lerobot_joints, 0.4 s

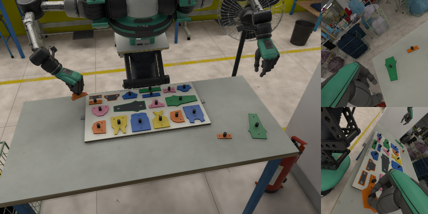R joints 97 108 -103 123 119 -63 -78, 315 -342 62, 0 0 -100, 16 99 0, 2, tips 15 35 124, 16 58 126, 7 45 63, -10 43 56, -22 41 51. L joints 74 102 -62 116 81 -54 25, 468 447 174, 0 0 -100, -100 -8 0, 12, tips 15 -27 125, 15 -66 126, 7 -43 74, -10 -40 66, -21 -39 59. Torso joints 197. Base. Camera 1261 -135 783, -72 14 -68, 19 98 0
{"right_j1.pos": 96.8, "right_j2.pos": 107.8, "right_j3.pos": -103.0, "right_j4.pos": 123.2, "right_j5.pos": 118.9, "right_j6.pos": -63.1, "right_j7.pos": -78.0, "right_grip.pos": 2, "right_thumb_x.pos": 15.0, "right_thumb_y.pos": 34.5, "right_thumb_z.pos": 124.1, "right_index_x.pos": 15.8, "right_index_y.pos": 57.8, "right_index_z.pos": 125.8, "right_middle_x.pos": 6.7, "right_middle_y.pos": 44.8, "right_middle_z.pos": 62.6, "right_ring_x.pos": -10.2, "right_ring_y.pos": 43.0, "right_ring_z.pos": 55.9, "right_little_x.pos": -21.9, "right_little_y.pos": 41.4, "right_little_z.pos": 50.9, "left_j1.pos": 73.6, "left_j2.pos": 101.6, "left_j3.pos": -62.4, "left_j4.pos": 115.7, "left_j5.pos": 80.8, "left_j6.pos": -54.4, "left_j7.pos": 24.8, "left_grip.pos": 13, "left_thumb_x.pos": 15.0, "left_thumb_y.pos": -27.2, "left_thumb_z.pos": 124.6, "left_index_x.pos": 15.1, "left_index_y.pos": -65.9, "left_index_z.pos": 125.7, "left_middle_x.pos": 6.6, "left_middle_y.pos": -43.4, "left_middle_z.pos": 74.0, "left_ring_x.pos": -9.7, "left_ring_y.pos": -40.0, "left_ring_z.pos": 65.7, "left_little_x.pos": -21.1, "left_little_y.pos": -38.6, "left_little_z.pos": 59.3, "t1.pos": 197.4, "forward.pos": 0.0, "left.pos": 0.0, "turn_left.pos": 0.0}

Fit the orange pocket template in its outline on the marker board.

{"right_j1.pos": 95.8, "right_j2.pos": 94.2, "right_j3.pos": -101.1, "right_j4.pos": 118.9, "right_j5.pos": 120.6, "right_j6.pos": -76.7, "right_j7.pos": -95.3, "right_grip.pos": 0, "right_thumb_x.pos": 16.1, "right_thumb_y.pos": 45.0, "right_thumb_z.pos": 121.1, "right_index_x.pos": 17.0, "right_index_y.pos": 47.6, "right_index_z.pos": 122.5, "right_middle_x.pos": 6.7, "right_middle_y.pos": 44.8, "right_middle_z.pos": 62.4, "right_ring_x.pos": -10.2, "right_ring_y.pos": 43.5, "right_ring_z.pos": 55.6, "right_little_x.pos": -21.2, "right_little_y.pos": 40.6, "right_little_z.pos": 51.4, "left_j1.pos": 73.6, "left_j2.pos": 101.6, "left_j3.pos": -62.4, "left_j4.pos": 115.6, "left_j5.pos": 80.8, "left_j6.pos": -54.3, "left_j7.pos": 24.8, "left_grip.pos": 13, "left_thumb_x.pos": 15.1, "left_thumb_y.pos": -27.0, "left_thumb_z.pos": 124.7, "left_index_x.pos": 15.0, "left_index_y.pos": -65.7, "left_index_z.pos": 125.6, "left_middle_x.pos": 6.6, "left_middle_y.pos": -43.7, "left_middle_z.pos": 73.9, "left_ring_x.pos": -9.8, "left_ring_y.pos": -39.9, "left_ring_z.pos": 65.7, "left_little_x.pos": -20.8, "left_little_y.pos": -38.6, "left_little_z.pos": 59.3, "t1.pos": 197.4, "forward.pos": 0.0, "left.pos": -0.1, "turn_left.pos": 0.0}
